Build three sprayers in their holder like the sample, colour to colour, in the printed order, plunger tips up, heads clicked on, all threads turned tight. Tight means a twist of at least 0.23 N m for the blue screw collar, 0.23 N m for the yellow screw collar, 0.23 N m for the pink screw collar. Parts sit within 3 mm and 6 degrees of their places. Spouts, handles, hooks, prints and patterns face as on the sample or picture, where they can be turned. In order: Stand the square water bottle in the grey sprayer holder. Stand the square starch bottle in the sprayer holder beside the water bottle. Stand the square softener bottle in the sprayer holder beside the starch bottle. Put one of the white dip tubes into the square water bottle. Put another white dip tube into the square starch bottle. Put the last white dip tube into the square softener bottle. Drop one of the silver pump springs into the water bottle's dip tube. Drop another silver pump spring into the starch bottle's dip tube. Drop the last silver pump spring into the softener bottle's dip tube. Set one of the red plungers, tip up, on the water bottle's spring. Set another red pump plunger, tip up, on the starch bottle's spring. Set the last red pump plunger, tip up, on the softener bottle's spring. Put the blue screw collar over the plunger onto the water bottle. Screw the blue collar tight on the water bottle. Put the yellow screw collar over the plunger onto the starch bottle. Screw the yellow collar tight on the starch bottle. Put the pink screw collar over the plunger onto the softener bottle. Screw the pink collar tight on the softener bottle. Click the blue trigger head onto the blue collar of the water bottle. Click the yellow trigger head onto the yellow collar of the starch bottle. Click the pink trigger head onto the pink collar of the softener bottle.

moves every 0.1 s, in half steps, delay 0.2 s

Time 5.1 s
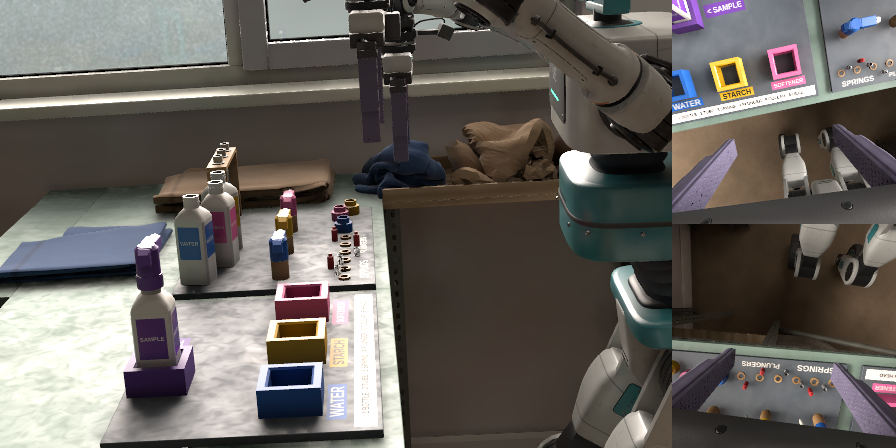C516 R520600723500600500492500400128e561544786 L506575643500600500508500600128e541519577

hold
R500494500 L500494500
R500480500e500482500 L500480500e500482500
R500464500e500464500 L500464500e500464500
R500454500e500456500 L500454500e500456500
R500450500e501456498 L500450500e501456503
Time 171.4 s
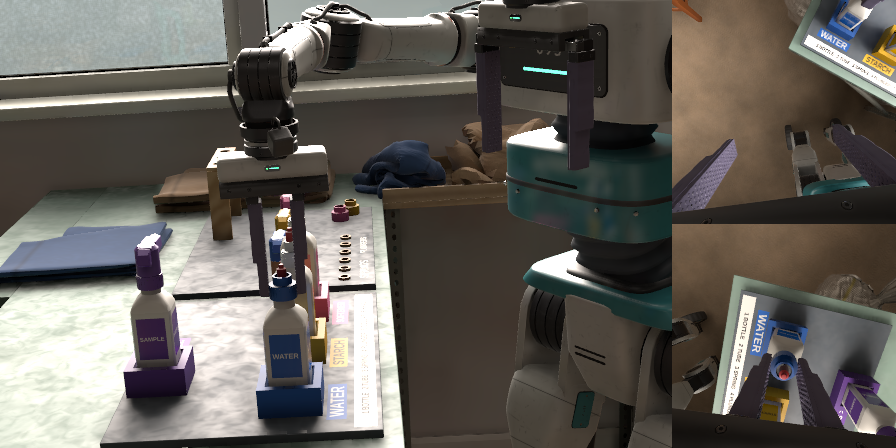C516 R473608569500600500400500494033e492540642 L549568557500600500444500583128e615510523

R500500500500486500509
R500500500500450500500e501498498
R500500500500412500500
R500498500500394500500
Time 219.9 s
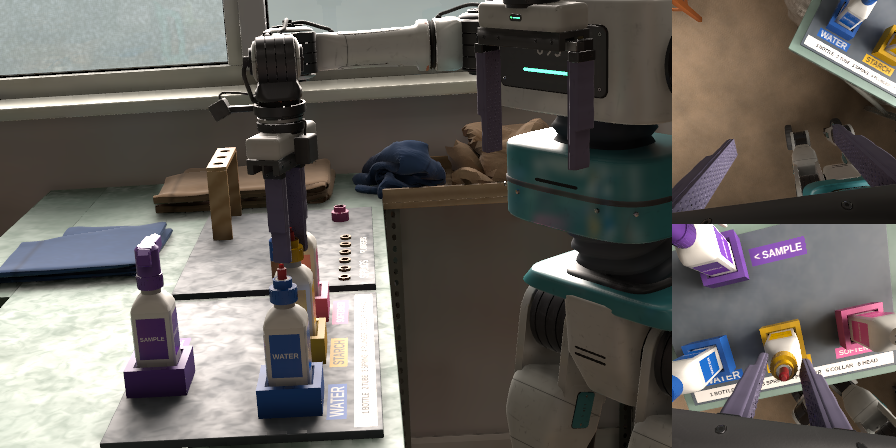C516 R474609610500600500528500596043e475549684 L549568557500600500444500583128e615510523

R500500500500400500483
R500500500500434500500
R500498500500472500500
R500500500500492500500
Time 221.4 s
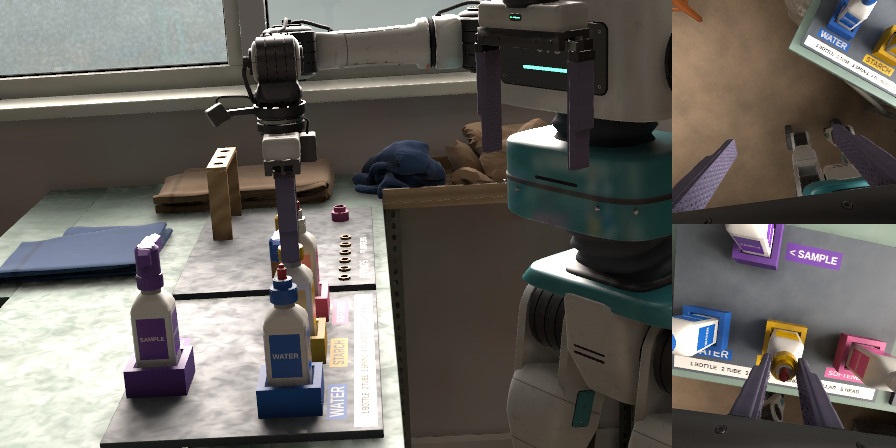C516 R474609610500600500508500600033e475549685 L549568557500600500444500583128e615510523

R500500500500604500500
R500500500500604500500
R500500500500602500500e500494500 Le499500502
R500500500500602500500
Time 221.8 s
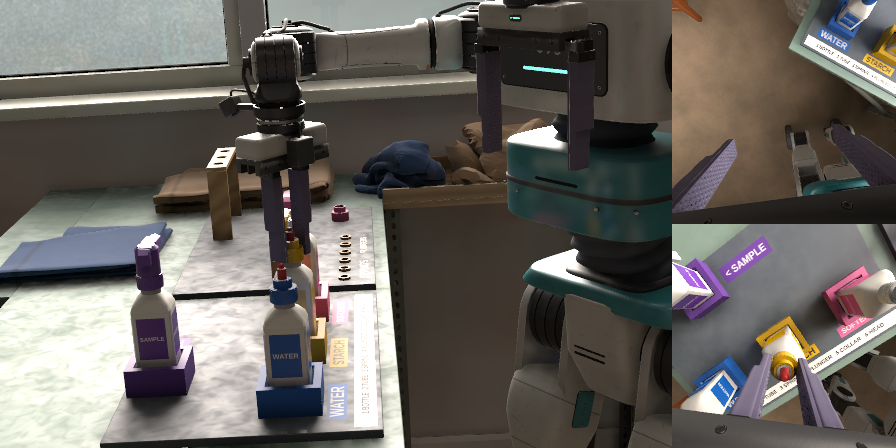C516 R474610610500600500576500565033e475549685 L549568557500600500444500583128e615510523

R500500500500602500500
R500500500500602500500
R500500500500604500500e501498498
R500500500500604500500
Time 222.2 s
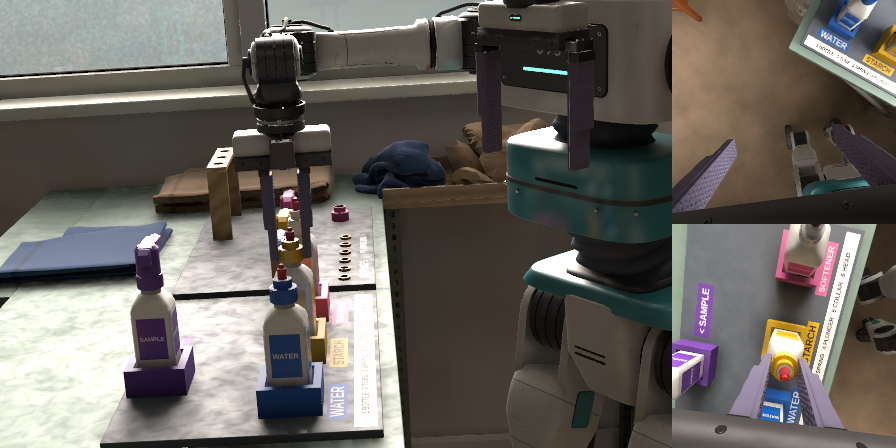C516 R474610610500600500600500493033e475549685 L549568557500600500444500583128e615510523

R500500500500602500500
R500500500500602500500e501498498
R500500500500604500500
R500500500500598500500
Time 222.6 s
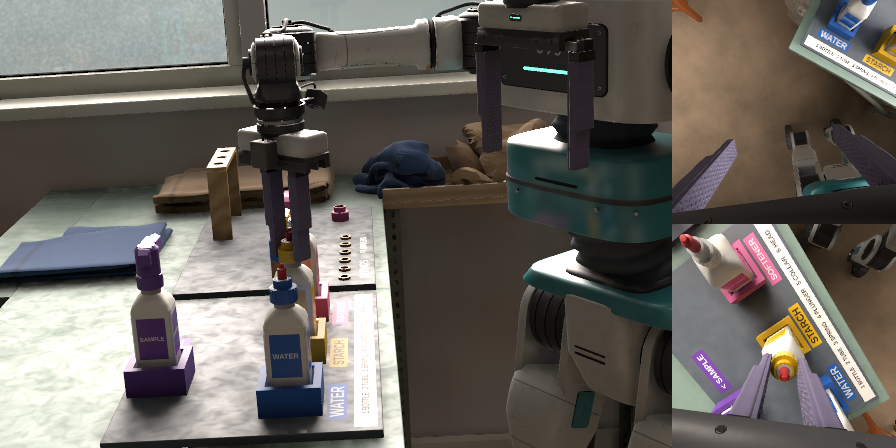C516 R474610610500600500566500425033e475549685 L549568557500600500444500583128e615510523

R500500500500574500500
R500500500500548500500e500494500 Le499500502
R500500500500528500500
R500500500500516500500
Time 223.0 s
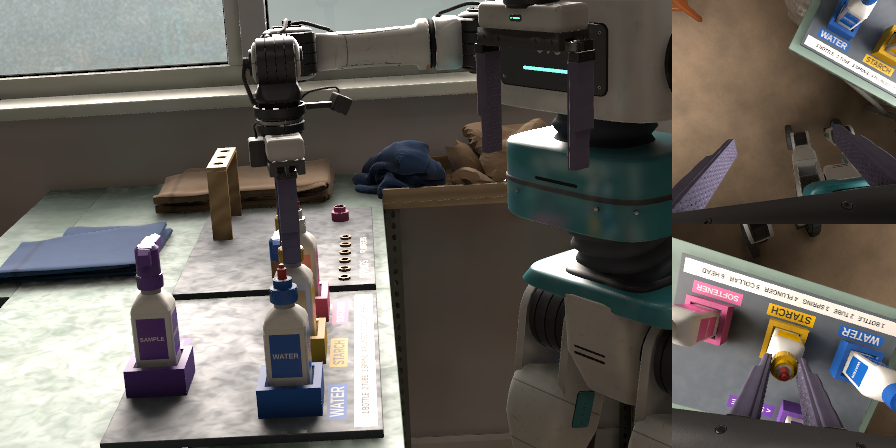C516 R474610610500600500508500400033e475549685 L549568557500600500444500583128e615510523

R500500500500512500500
R500500500500512500500
R500500500500512500500
R500500500500512500500
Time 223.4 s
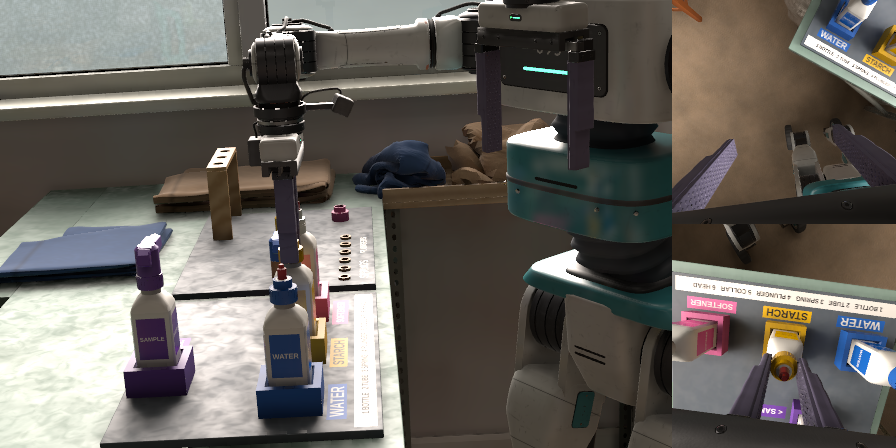C516 R474610610500600500495500400033e475549685 L549568557500600500444500583128e616510523

R500500500500520500500
R500500500500530500500
R500500500500536500500
R500500500500536500500
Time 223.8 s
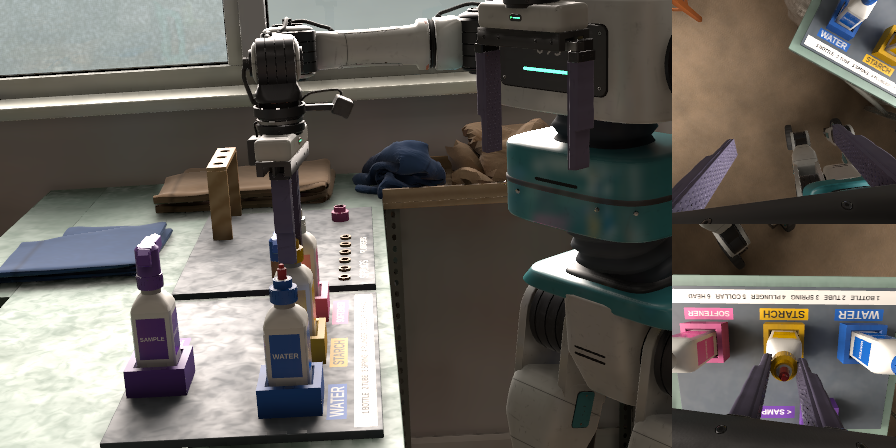C516 R474610610500600500484500401033e475549685 L549568557500600500444500583128e616510523

R500500500500536500500
R500500500500496500500
hold
hold
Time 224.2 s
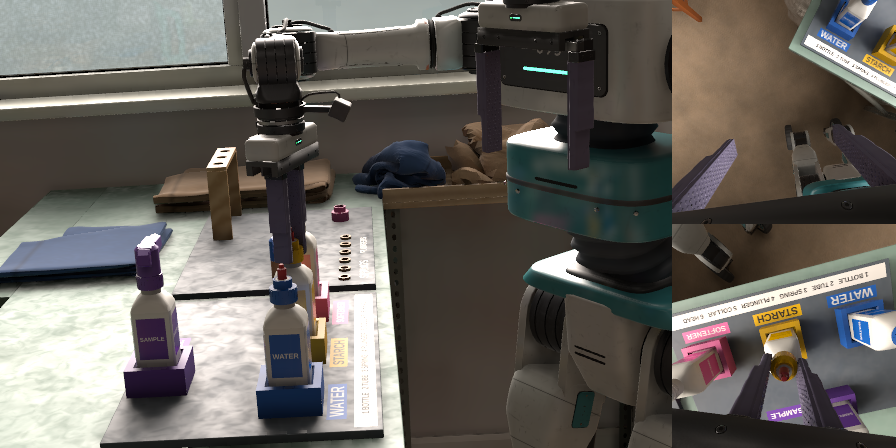C516 R474610610500600500460500408033e475549685 L549568557500600500444500583128e616510523

hold
hold
R500500500500508500500
R500500500500518500500
R500500500500524500500
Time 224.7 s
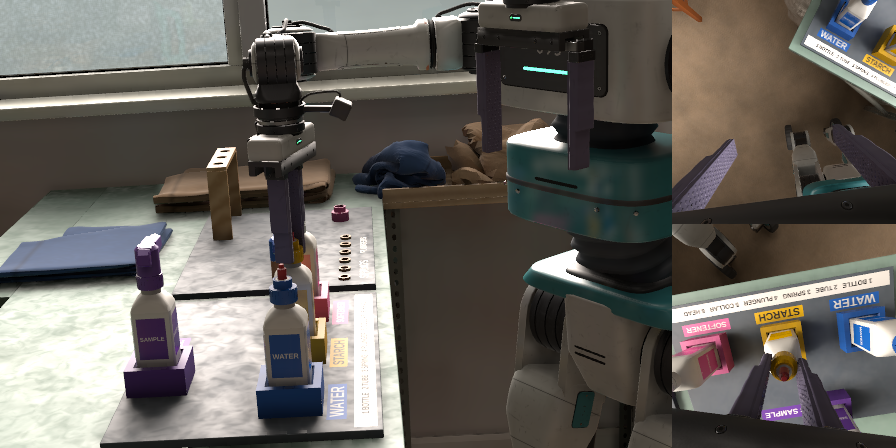C516 R474610610500600500466500406033e475549685 L549568557500600500444500583128e616510523

R500500500500522500500
R500500500500518500500
hold
hold
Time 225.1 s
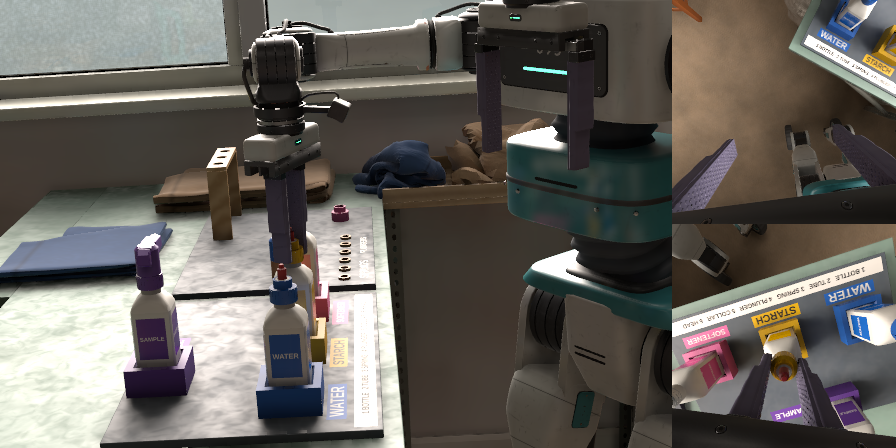C516 R474610610500600500454500411033e475550685 L549568557500600500444500583128e616510523

R500500500500506500515
hold
hold
hold
hold
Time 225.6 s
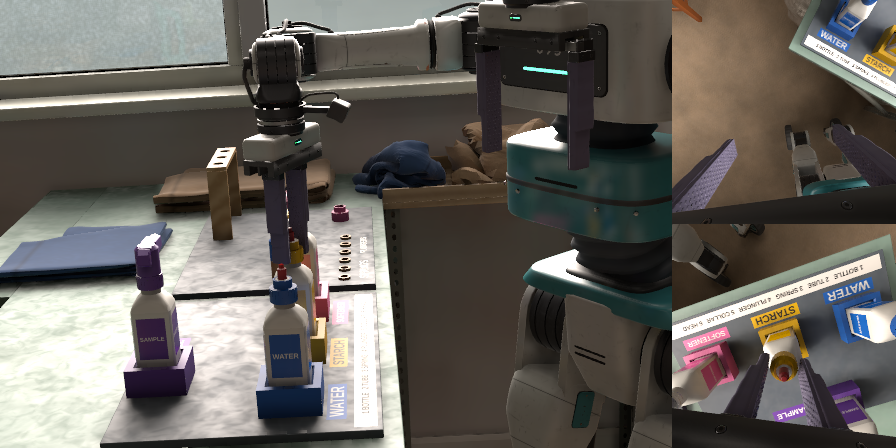C516 R474610610500600500453500412039e475550685 L549568557500600500444500583128e616510523

hold
R500482500500498500500
R500462500500494500500
R499438502500490500500
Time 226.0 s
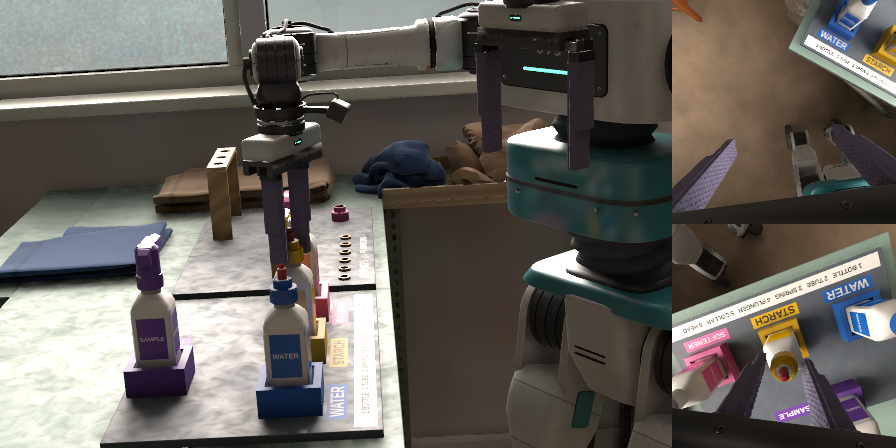C516 R474610610500600500451500413048e475550685 L549568557500600500444500583128e616510523

R500428511500486500500e502460501
R504436536500478500500
R506456566500472500500
R508476588501466498500
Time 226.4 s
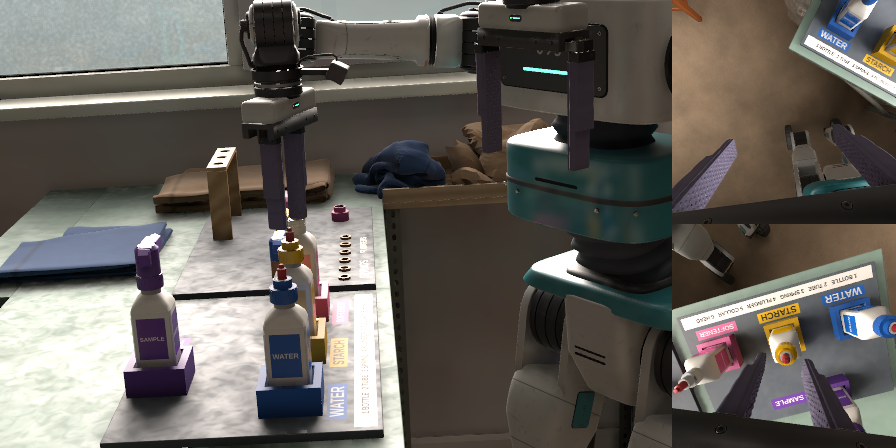C516 R474596612500600499459499409048e476544685 L549568557500600500444500583128e616510523

R509490599503464499500
R508496601502464501500
R507500603500462500500
R509504603501462498500
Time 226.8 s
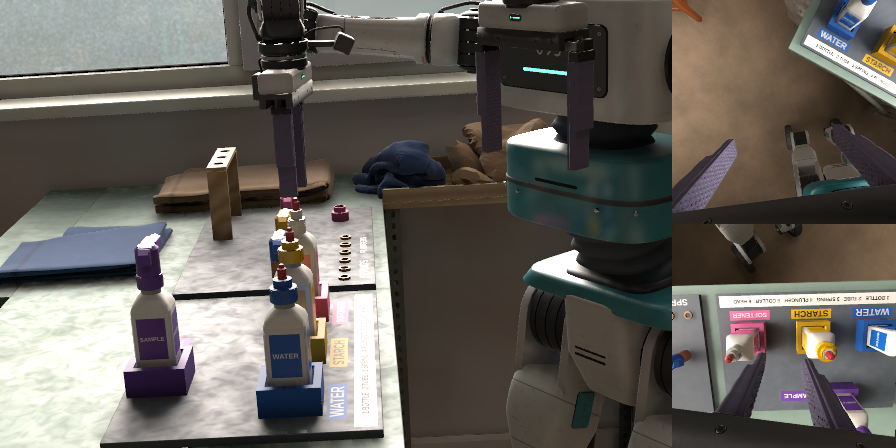C516 R476591628500600499481499402048e477543701 L549568557500600500444500583128e616510523

R509506603503462499500
R510508602503462499500
R510510602503462499500
R509512603503464499500
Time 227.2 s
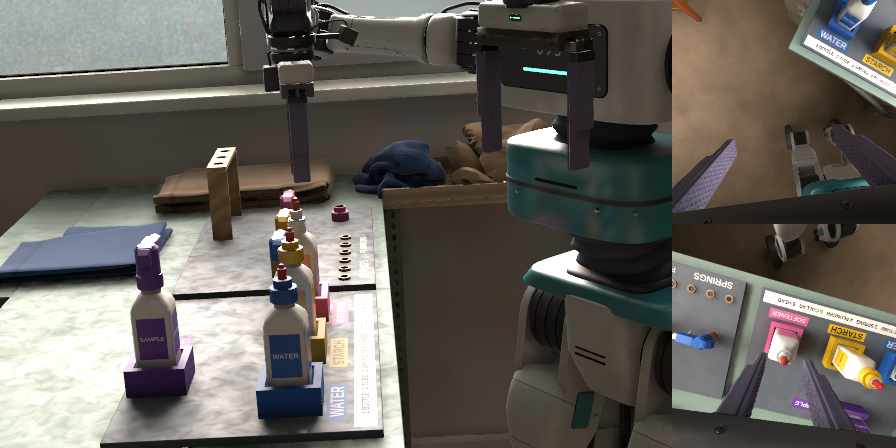C516 R478592654499600499513499401048e483545724 L549568557500600500444500583128e616510523

R509514603503464499500
R508518601502462501500
R508520601502462501500
R508522601501462498500
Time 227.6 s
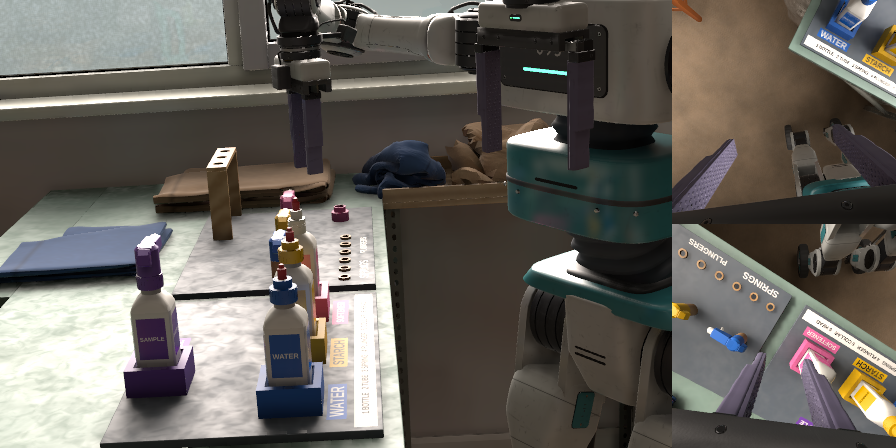C516 R480595676500600499540500409048e498548744 L549568557500600500444500583128e616510523

R508526601501462498500
R509528599502462501500e597508548
R510528600502462501500e597512538
R508528601502462501500e593508530
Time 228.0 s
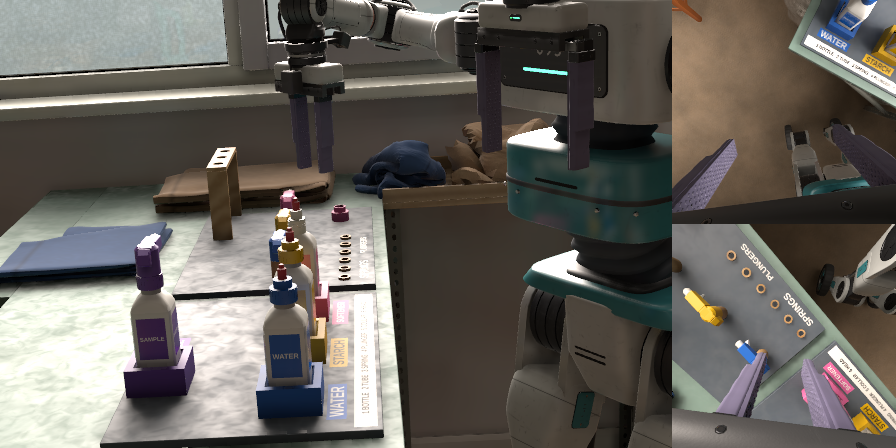C516 R482600699500600499565499424048e520548759 L549568557500600500444500583128e616510523

R508528601502462501500e590504522
R508528601502460501500e583506513 Le501500498
R508528601502460501500
R509526599500462500500
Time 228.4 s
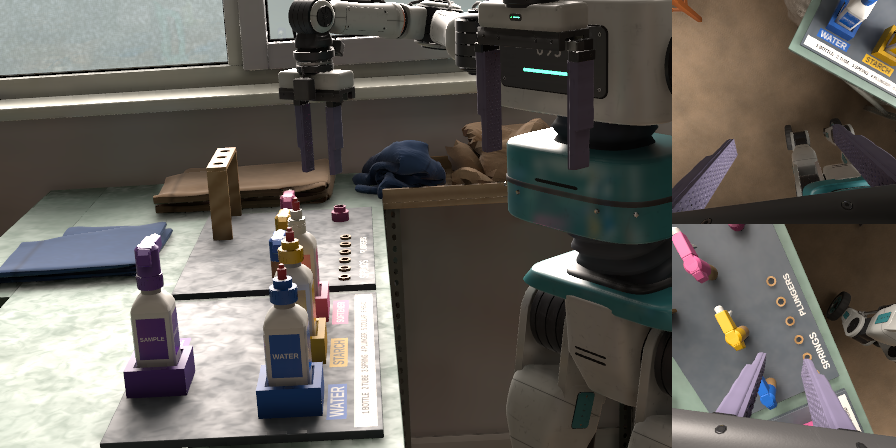C516 R485607721500600500584500445048e541550766 L549568557500600500444500583128e616510523

R508528601500462500500
R508528601502462501500e548506498 Le500498500
R508528601502462501500e539506497
R508528601502462501500e533504497
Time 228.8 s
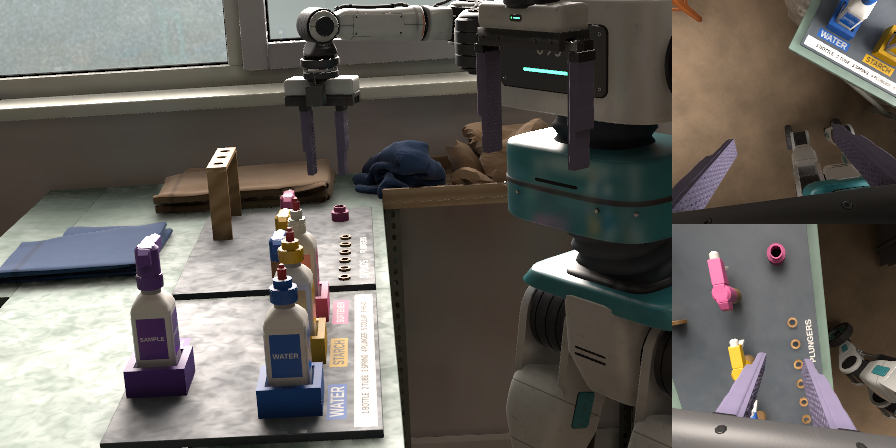C516 R487613743500600499596499472048e557551767 L549568557500600500444500583128e615510523

R509528599502462501500e522506497 Le501502498
R507530598502462501500e511508498
R507536596502462501500
R508548584502464501500
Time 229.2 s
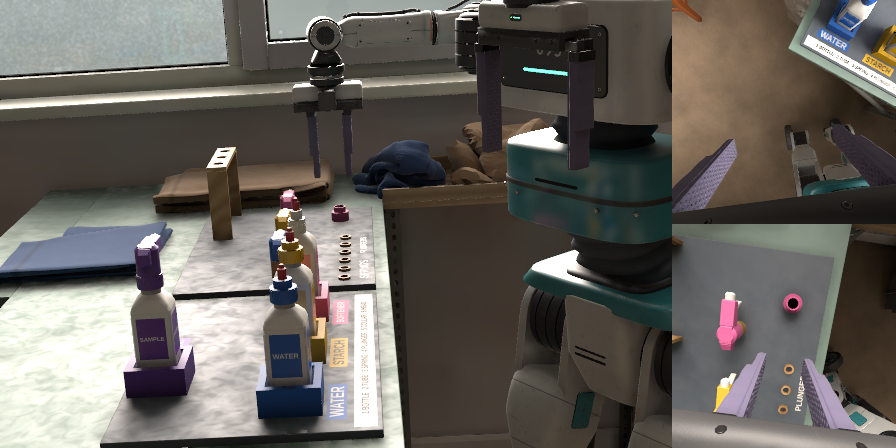C516 R489619765500600499600500500048e563552766 L549568557500600500444500583128e615510523

R506558566502470501500
R501554537502480501500
R500542513502488501500
R499522502
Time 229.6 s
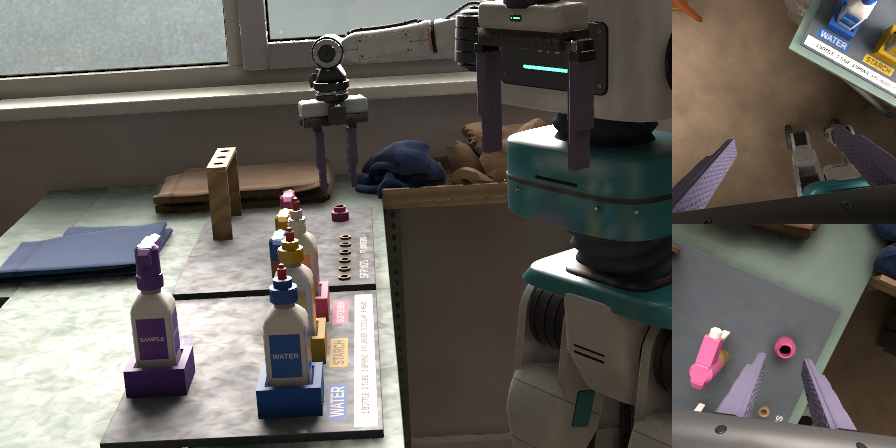C516 R491630782501600499597500524048e563554766 L549568557500600500444500583128e615510523

hold
hold
R500512500
R500524500
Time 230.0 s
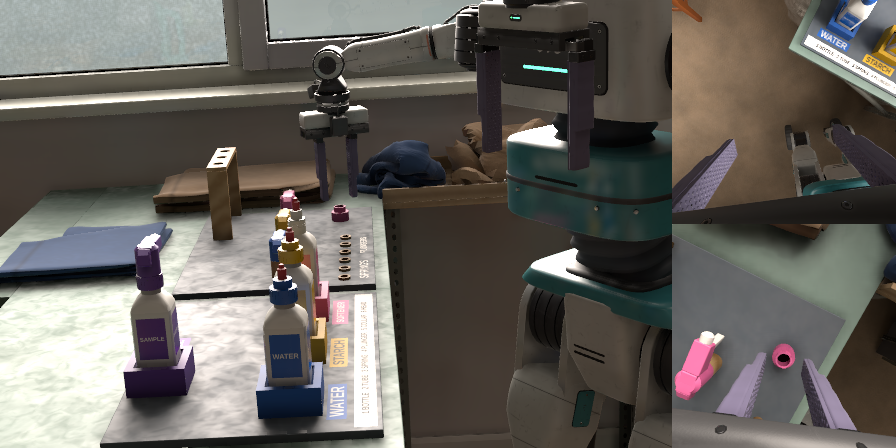C516 R490634783500600500596500527048e563555766 L549568557500600500444500583128e615510523

R498534499e501518498
R499540497
R498534499
R500522500
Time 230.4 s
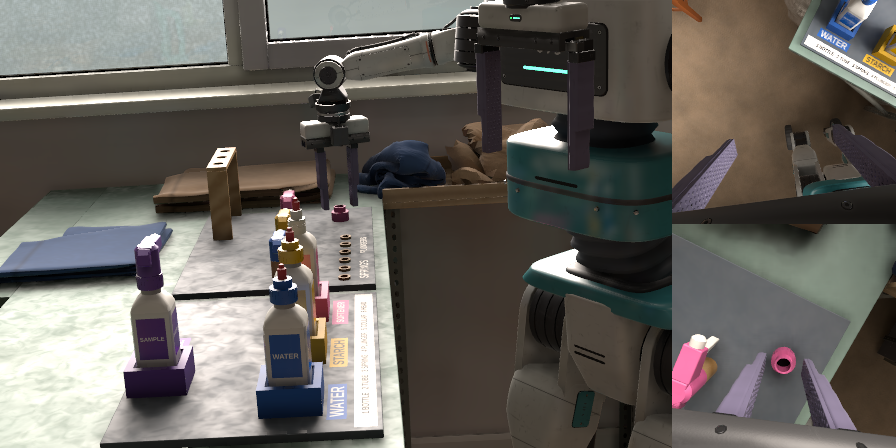C516 R490639783500600500596500527048e562557766 L549568557500600500444500583128e615510523

hold
R500502500
hold
hold
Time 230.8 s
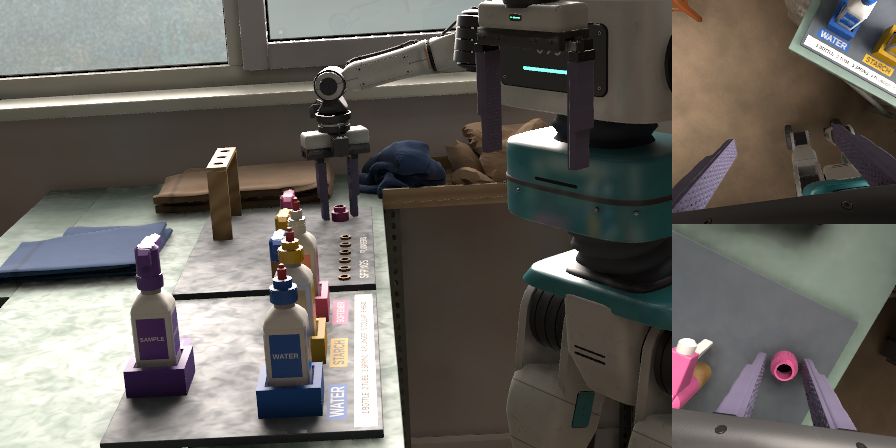C516 R490644782500600500596500527048e561559766 L549568557500600500444500583128e615510523

R500500500500500500478
hold
hold
hold
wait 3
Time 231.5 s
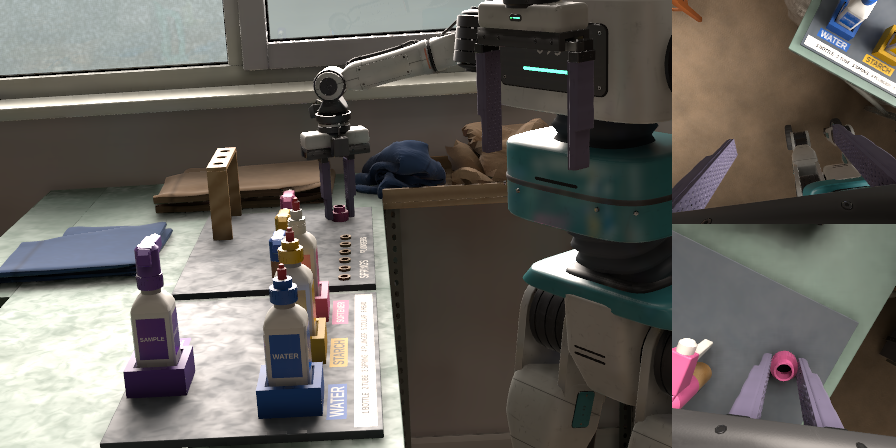C516 R490644782500600500596500527033e561559766 L549568557500600500444500583128e615510523

R500500500500500500491
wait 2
R500486500500498500500
R501470498500492500500
R499454480500482500500
R495444460500474500500
R495450445500468500500
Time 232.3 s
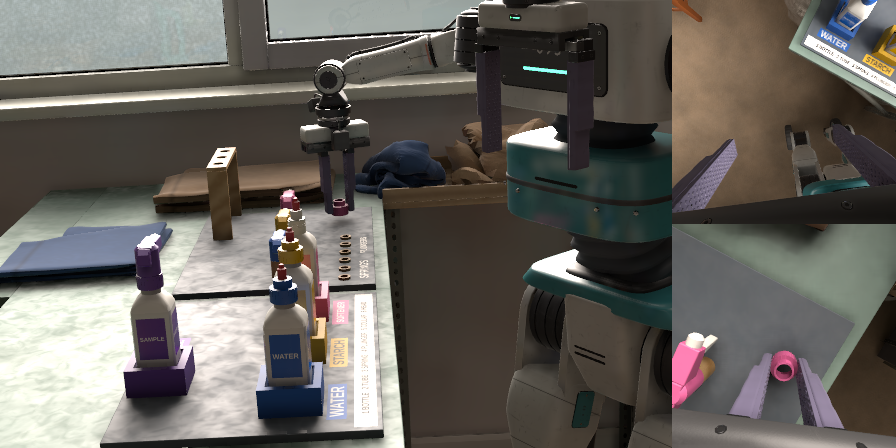C516 R490640782500600500595500531033e562558766 L549568557500600500444500583128e615510523

R494462434498464499500e506490500
R492470429498464499500e496498501
R492474429498464499500e491498501
R492478429498464499500
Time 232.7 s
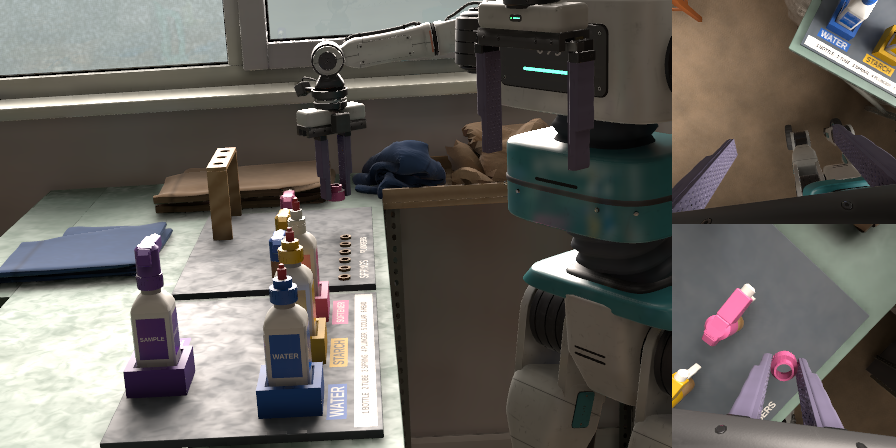C516 R489631771500600501586500551033e564554766 L549568557500600500444500583128e615510523

R492478429500464500500
R493478427500464500500
R493478427498462499500
R492478429498464499500e470500502
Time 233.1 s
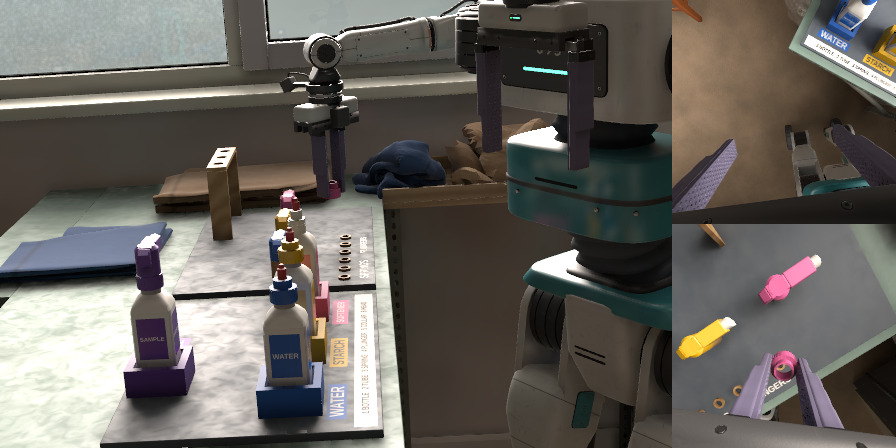C516 R487625753500600501566500575033e562553766 L549568557500600500444500583128e615510523

R492478429498464499500e468504501
R493478427498464499500e461500501
R493478427500464500500e458498499 Le502496501
R494480428500464500500
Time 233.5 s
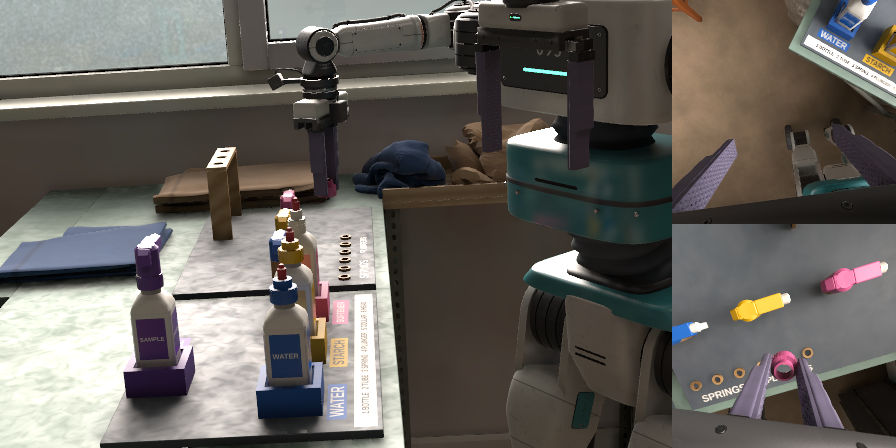C516 R485619737500600500542500591033e555552767 L549568557500600500444500583128e615510523

R492478429498464499500
R492478429498464499500
R492478429500464500500
R492478429500464500500
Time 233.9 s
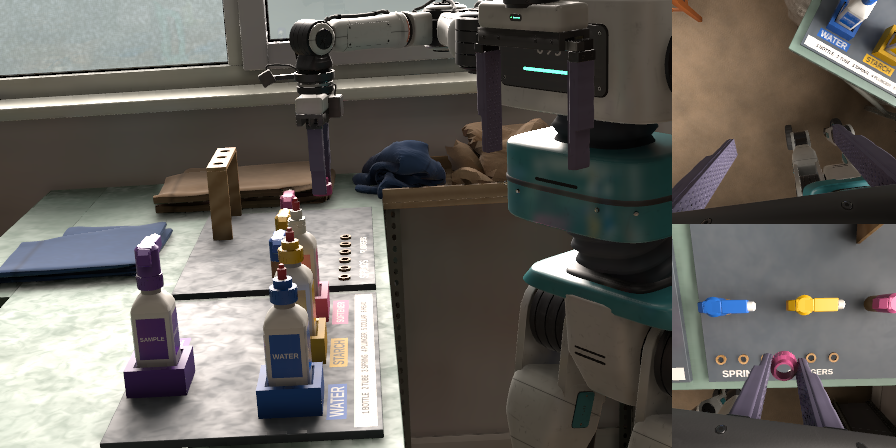C516 R483615721500600500515500599033e545551766 L549568557500600500444500583128e616510523

R493478427498464499500
R493478427498464499500
R492478429500464500500
R492478429500464500500
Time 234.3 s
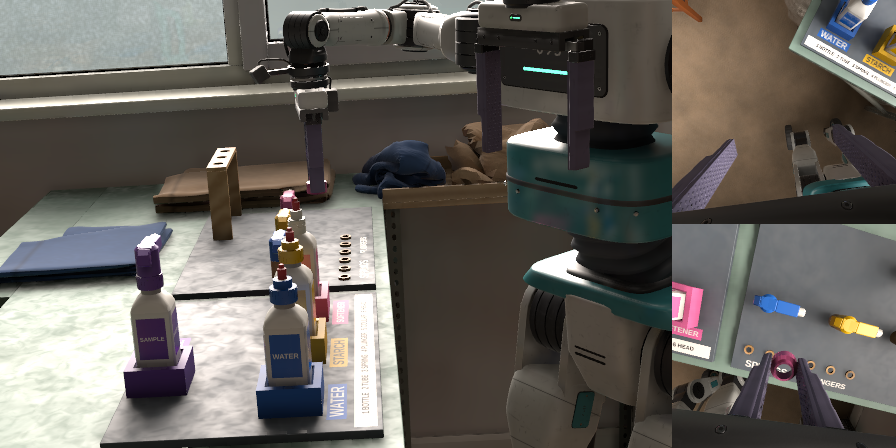C516 R482610705500600500488500599033e531550764 L549568557500600500444500583128e616510523

R492478429498464499500
R493478427498464499500
R492478429500464500500
R492478429500464500500
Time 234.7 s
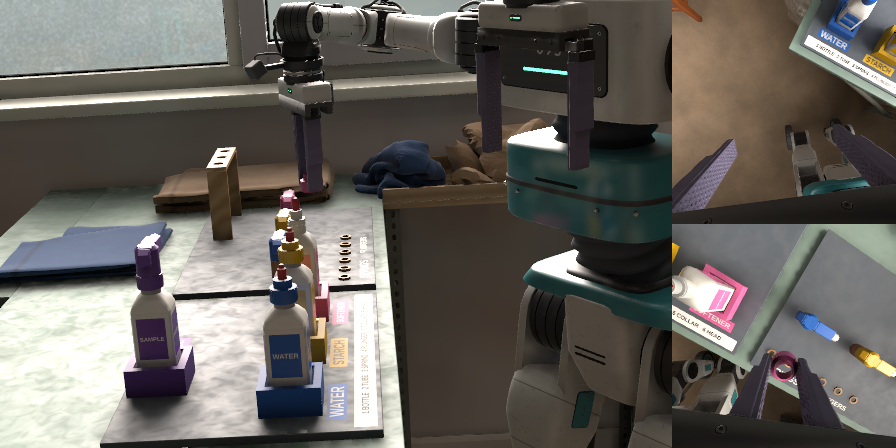C516 R480605689500600500461500592033e515549757 L549568557500600500444500583128e616510523

R493478427498464499500
R493478427497464501500
R492478429499464502500e448484443
R492478429500464500500e451478437
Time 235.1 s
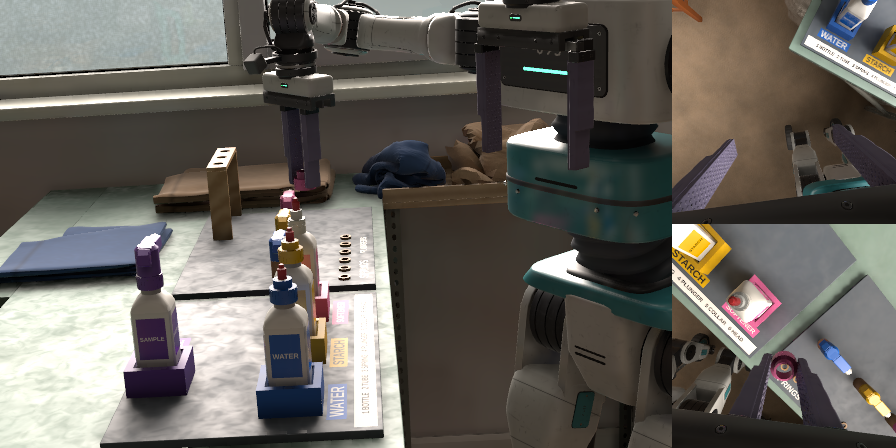C516 R478600675500600500439500580033e500548746 L549568557500600500444500583128e616510523

R493480431500464500500e455486437
R493484442500470500500e467492452
R495488460498480499500
R497492478498490499500
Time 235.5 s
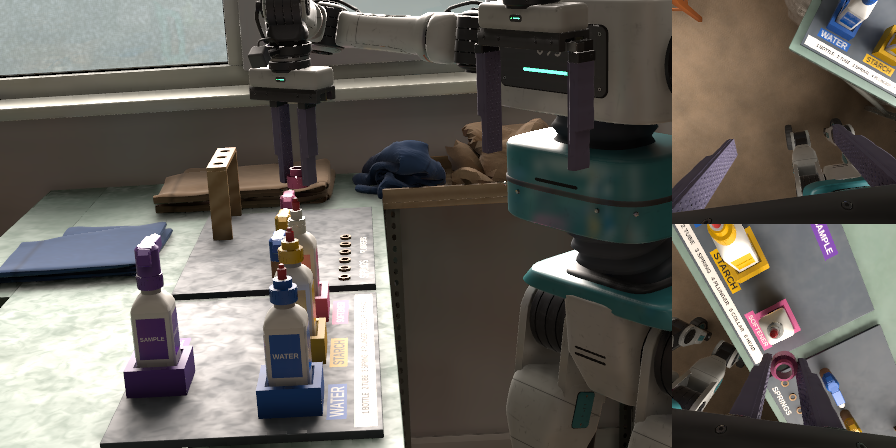C516 R476595658500600501418500557033e488545732 L549568557500600500444500583128e616510523

hold
hold
hold
R499504491500490500500
R499510480500478500500
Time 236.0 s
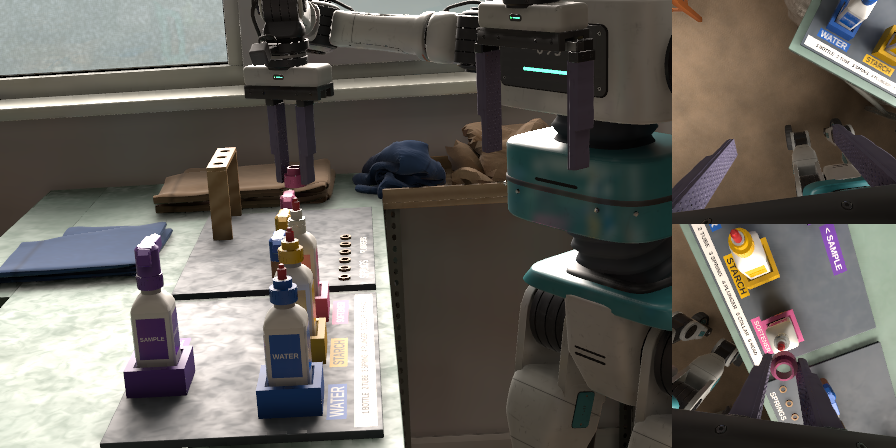C516 R476594654500600500414500552033e485543727 L549568557500600500444500583128e616510523

R497518480500470500500
R497528486499470502500
R498534493499478502500
R501536498
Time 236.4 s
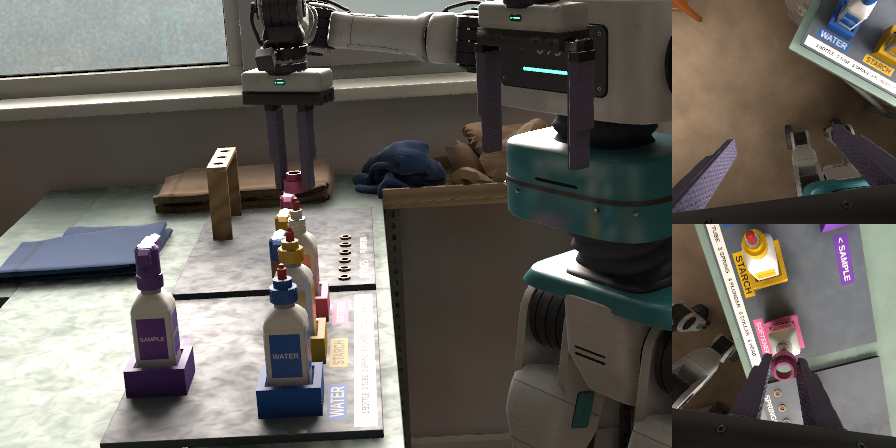C516 R475596651501600500408500539033e484544724 L549568557500600500444500583128e616510523

R502534501500498500500
R500526500
R500514500
hold
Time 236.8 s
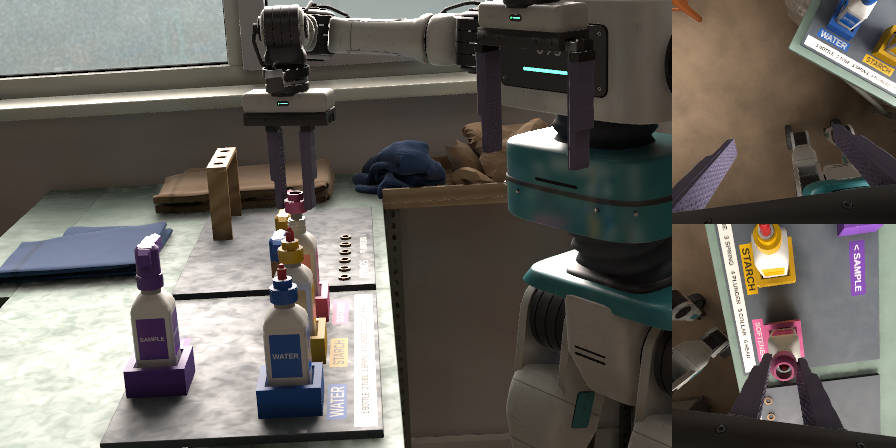C516 R475604650500600500404500529033e484547724 L549568557500600500444500583128e616510523

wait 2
R500500500
R498504499
R498510499
R500516500
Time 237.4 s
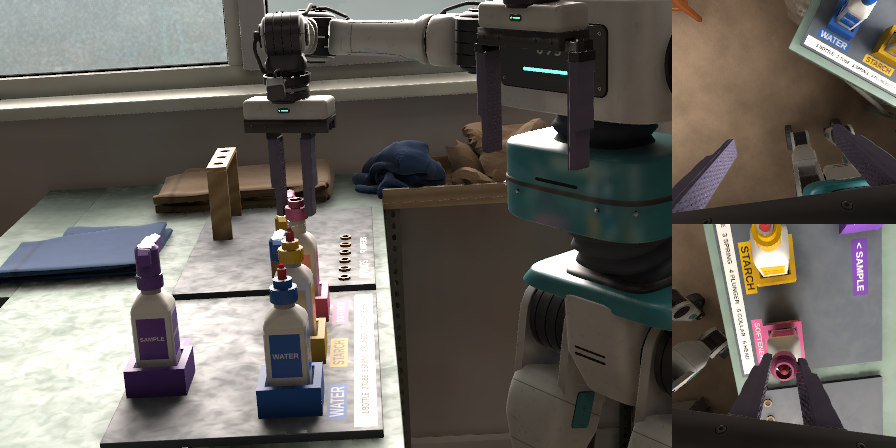C516 R475606650500600500404500529033e484547724 L549568557500600500444500583128e616510523

R502512501
hold
R500508500
hold
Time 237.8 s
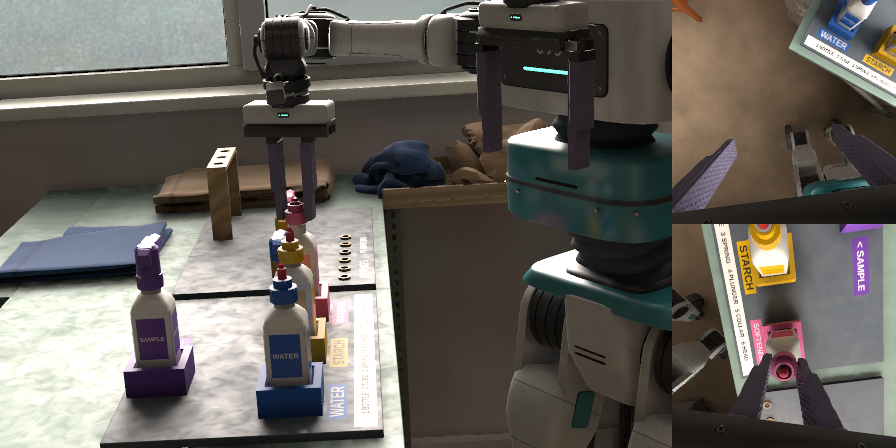C516 R475607650499600500404500529033e484548724 L549568557500600500444500583128e616510523

R500508500500506500500
R500508500500546500500
R500508500500588500500e501498503
R500508500500606500500e501494503
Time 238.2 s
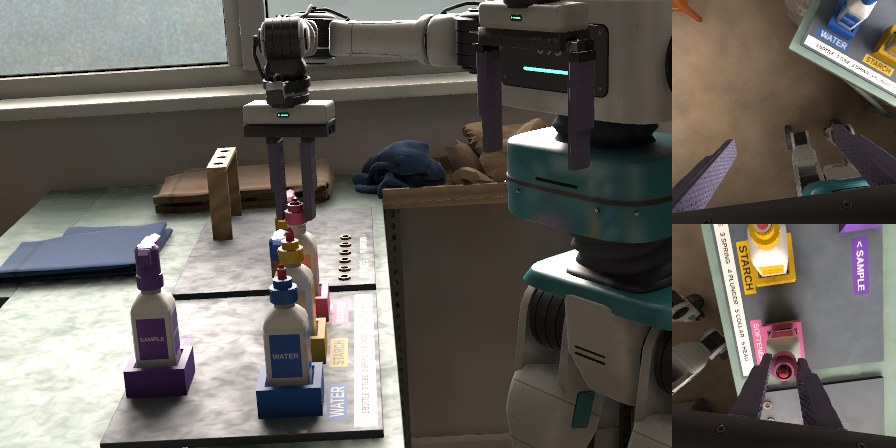C516 R475607650500600500405500531033e484548724 L549568557500600500444500583128e616510523

R500508500500610500500
R500508500500612500500
R500508500500612500500
R500508500500610500500
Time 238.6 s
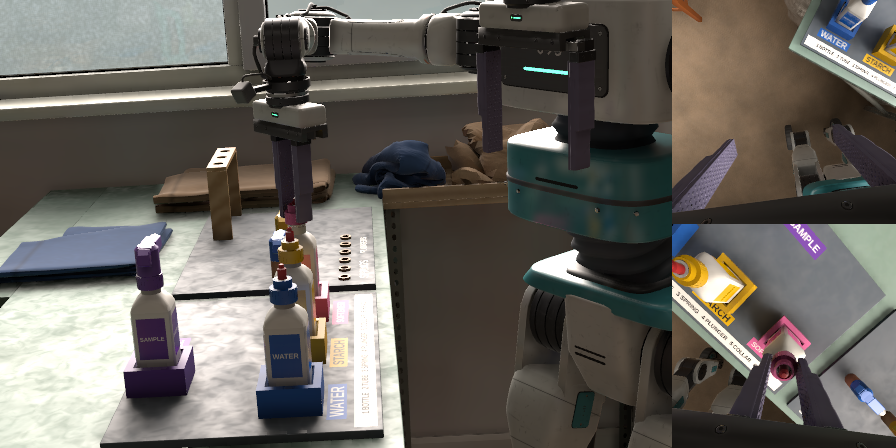C516 R475607650500600500450500587033e484547724 L549568557500600500444500583128e616510523

R500508500500610500500e501496503
R500508500500612500500e501492503
R500508500500612500500
R500508500500612500500
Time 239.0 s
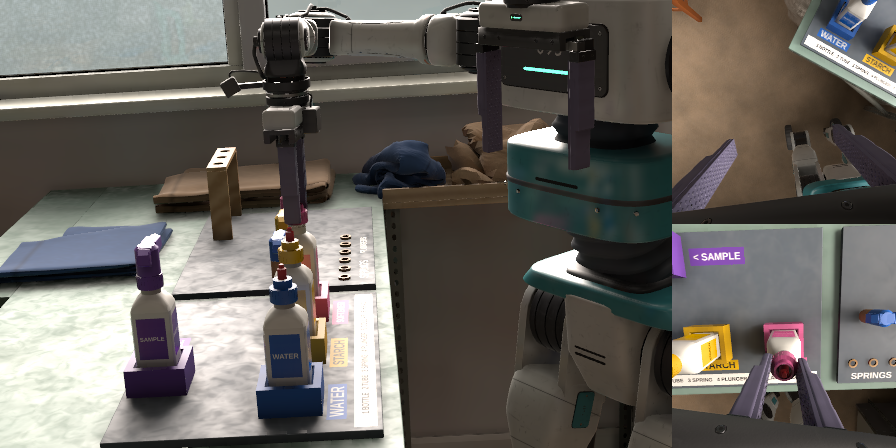C516 R475607650500600500530500595033e484547724 L549568557500600500444500583128e616510523

R500508500500612500500
R500508500500610500500
R500508500500610500500
R500508500500612500500e501494498
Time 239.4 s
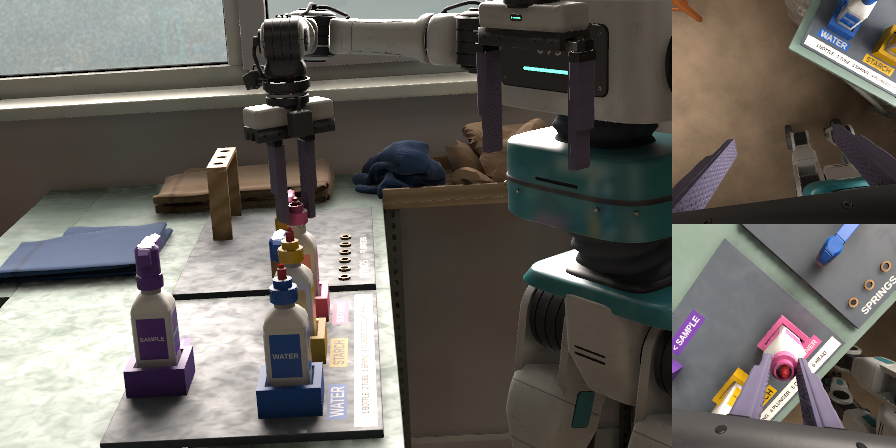C516 R475607650500600500591500541033e484547724 L549568557500600500444500583128e616510523

R500508500500612500500
R500506500500610500500
R500506500500610500500
R500506500500612500500
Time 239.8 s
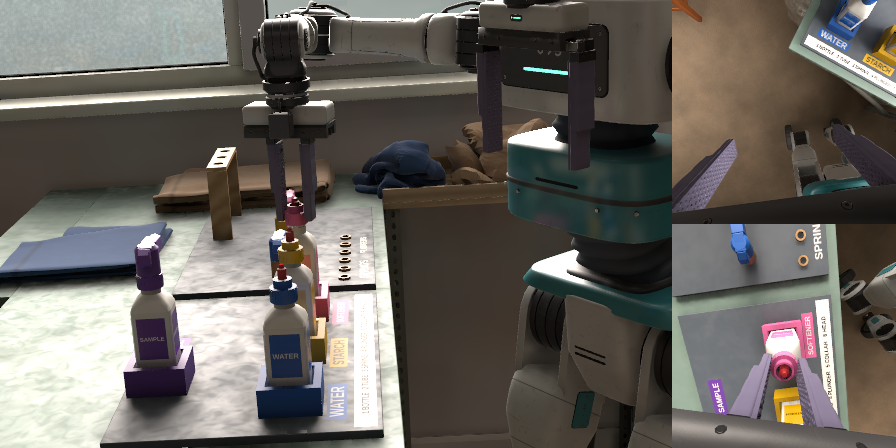C516 R475608650500600500595500470033e484546724 L549568557500600500444500583128e616510523

R500506500500612500500e501496503
R500506500500612500500
R500506500500610500500
R500506500500610500500
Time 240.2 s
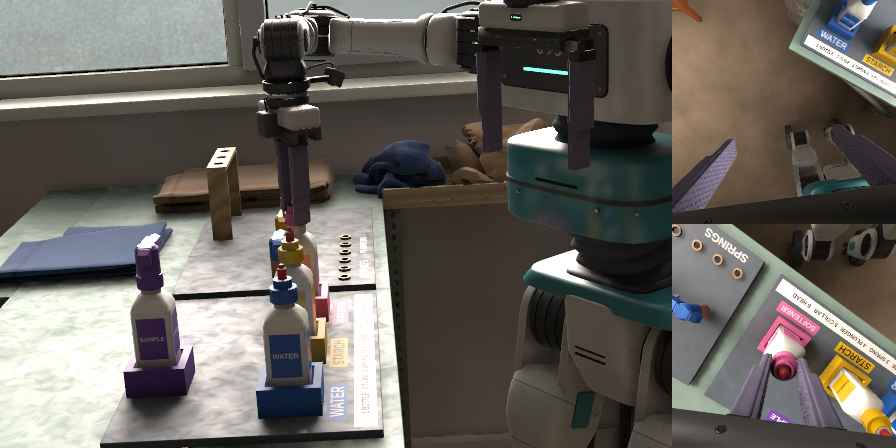C516 R475608650500600500532500405033e484546724 L549568557500600500444500583128e616510523

R500506500500612500500
R500506500500612500500e501496503
R500506500500612500500
R500506500500612500500
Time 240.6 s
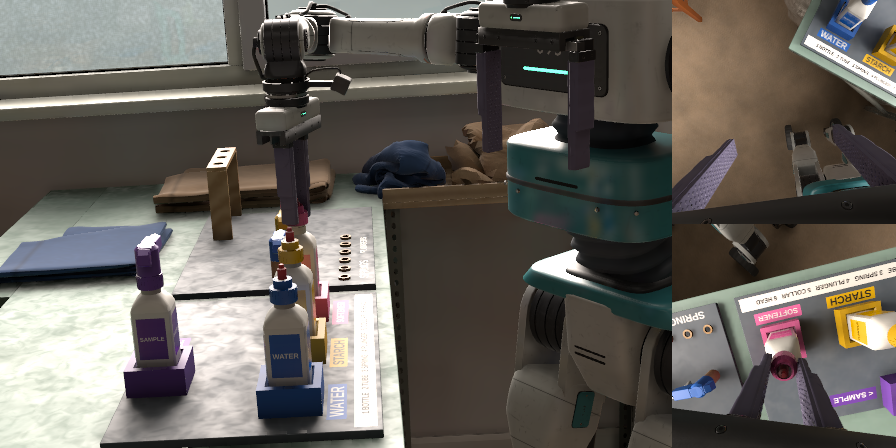C516 R475608650500600500452500413033e484547724 L549568557500600500444500583128e616510523

R500506500500602500500
R500506500500564500500
R500506500500524500500
hold
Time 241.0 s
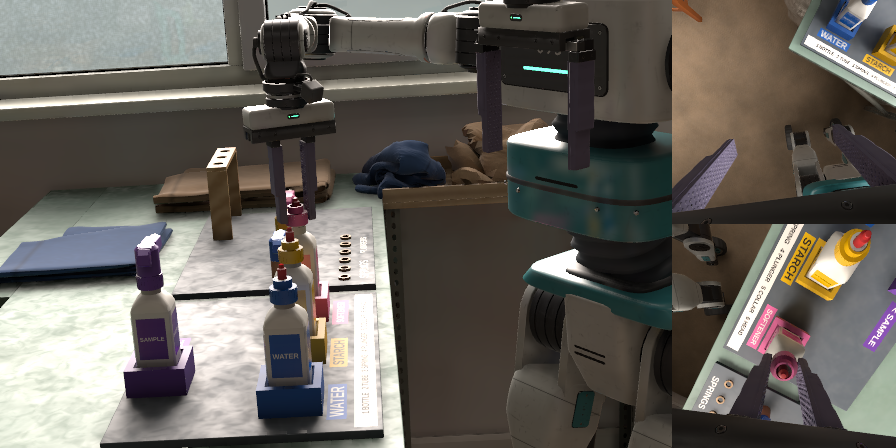C516 R475608650500600500403500475033e484546725 L549568557500600500444500583128e616509523

hold
R500504500500496500510
R500504500500486500500
R500504500500450500500e501496503
